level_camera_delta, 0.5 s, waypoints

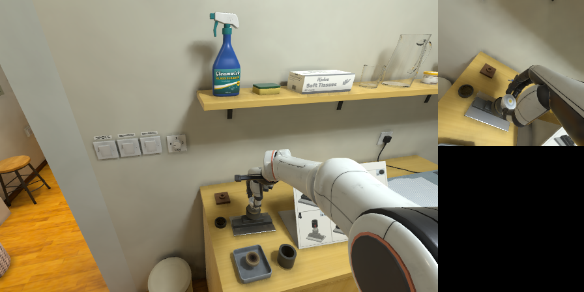R 143 576 608, 0 100 0, -4 0 100, 39, tips 21 36 176, 34 96 177, 9 97 177, -14 60 80, -31 60 73. Base. Camera 1599, 0 48 88, 100 0 0

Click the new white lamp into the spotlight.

R500502499500500500485t501517496i499493498m499493497r500500500l501500500 B500500500
